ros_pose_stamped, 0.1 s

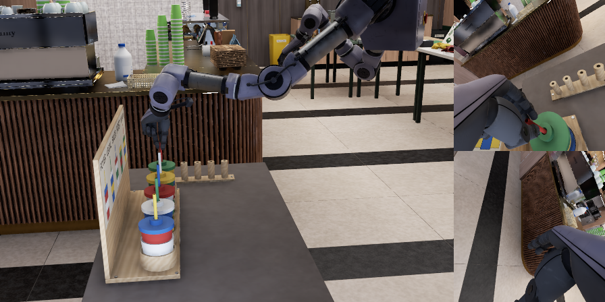R 420 -300 335, -12 -29 -95, 99 -8 -10, 96, tips 15 -12 123, 26 105 124, 5 106 125, -16 106 122, -40 102 103. L 629 421 189, 0 0 -100, -77 64 0, 7, tips 15 -35 124, 21 -57 126, 5 -58 125, -11 -40 64, -27 -38 57. Base. Camera -249 1793 670, 41 -86 -30, -91 -42 -2
right_pose: {position: {x: 0.4204, y: -0.2996, z: 0.3348}, orientation: {x: 0.722, y: 0.674, z: -0.145, w: 0.063}}
right_gripper: {position: 0.0960}
right_thumb: {thumb_x: 0.0150, thumb_y: -0.0120, thumb_z: 0.1231}
right_index: {index_x: 0.0259, index_y: 0.1054, index_z: 0.1244}
right_middle: {middle_x: 0.0050, middle_y: 0.1063, middle_z: 0.1253}
right_ring: {ring_x: -0.0161, ring_y: 0.1062, ring_z: 0.1217}
right_little: {little_x: -0.0397, little_y: 0.1020, little_z: 0.1032}
left_pose: {position: {x: 0.6287, y: 0.4208, z: 0.1889}, orientation: {x: -0.422, y: 0.907, z: 0.000, w: 0.000}}
left_gripper: {position: 0.0074}
left_thumb: {thumb_x: 0.0147, thumb_y: -0.0349, thumb_z: 0.1242}
left_index: {index_x: 0.0213, index_y: -0.0572, index_z: 0.1257}
left_middle: {middle_x: 0.0050, middle_y: -0.0575, middle_z: 0.1254}
left_ring: {ring_x: -0.0113, ring_y: -0.0400, ring_z: 0.0639}
left_little: {little_x: -0.0271, little_y: -0.0377, little_z: 0.0572}
base: {forward: 0.0000, left: 0.0000, turn_left: 0.000}

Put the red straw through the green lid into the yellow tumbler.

right_pose: {position: {x: 0.4206, y: -0.2994, z: 0.3351}, orientation: {x: 0.722, y: 0.674, z: -0.145, w: 0.063}}
left_pose: {position: {x: 0.6287, y: 0.4209, z: 0.1890}, orientation: {x: -0.422, y: 0.907, z: 0.000, w: 0.000}}
left_gripper: {position: 0.0225}
left_thumb: {thumb_x: 0.0147, thumb_y: -0.0286, thumb_z: 0.1242}
left_index: {index_x: 0.0222, index_y: -0.0646, index_z: 0.1258}
left_middle: {middle_x: 0.0050, middle_y: -0.0657, middle_z: 0.1254}
left_ring: {ring_x: -0.0113, ring_y: -0.0400, ring_z: 0.0655}
left_little: {little_x: -0.0271, little_y: -0.0377, little_z: 0.0588}
